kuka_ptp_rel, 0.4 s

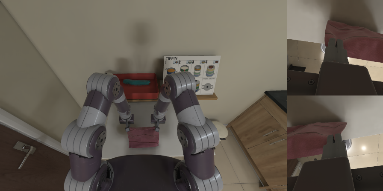R joints -16 37 14 118 -3 8 19, 390 -95 272, 6 1 -100, 0 -100 -1, 2. L joints -14 31 23 113 -3 10 17, 387 111 273, 5 0 -100, 0 -100 0, 2. Torso joints 882. Base. Head 0 48. Camera 22 0 1006, 67 0 -74, 0 -100 0

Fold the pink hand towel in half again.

R: PTP_REL {A1 -1.92, A2 -8.93, A3 -1.01, A4 7.31, A5 1.39, A6 5.74, A7 0.42}
R: GRIP(0.0)
L: PTP_REL {A1 -1.77, A2 -9.12, A3 -1.18, A4 7.86, A5 1.26, A6 5.11, A7 0.64}
L: GRIP(0.0)
